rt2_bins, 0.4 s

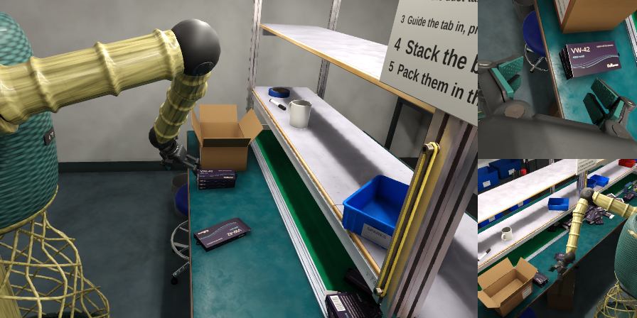R 528 359 106, 31 49 -81, 88 -46 6, 112. Camera 537 -823 747, 16 88 -45, 99 -15 6

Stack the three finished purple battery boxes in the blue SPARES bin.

0 161 150 120 133 137 20 0
